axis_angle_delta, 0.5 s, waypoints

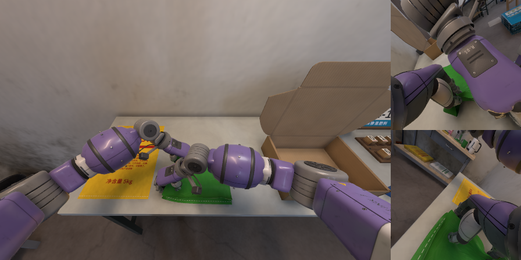R 347 99 835, 0 1 -100, 0 100 1, 34, tips 14 21 124, 24 70 125, 6 71 125, -10 40 66. L 437 55 864, 0 0 -100, 1 100 0, 0, tips 15 -35 125, 23 -49 125, 6 -50 125, -10 -42 56. Base. Head 0 46. Camera 133 0 1385, 70 0 -72, 0 -100 0

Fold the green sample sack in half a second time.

right position: -0.1 -0.8 -0.4; rotation: 0.96 0.24 -0.17 1.2; gripper: 2.0; thumb: 0.1 0.6 0.1; index: 0.0 -0.9 0.0; middle: 0.0 -1.0 0.0; ring: 0.0 0.0 0.0
left position: 0.0 0.0 0.0; thumb: 0.2 -1.9 -0.7; index: -0.2 0.8 -0.3; middle: -0.1 0.9 -0.5; ring: 0.0 -0.1 0.0
base: 0.0 0.0 0.0
